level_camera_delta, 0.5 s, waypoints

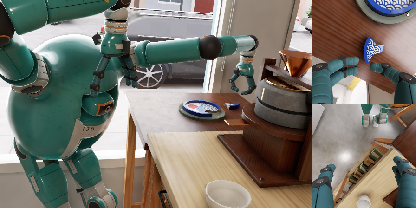R -92 266 798, 0 100 0, 59 0 81, 126, tips 0 -75 146, 12 74 147, -12 74 147. L 433 435 1361, 0 100 -1, -67 1 75, 21, tips 0 20 129, 12 -18 131, -12 -18 130. Base. Camera 513, 3 36 93, 100 -9 0

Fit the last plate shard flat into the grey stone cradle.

R500500500 L493568497500500501500t500500500i500500500m500500500 B500500500
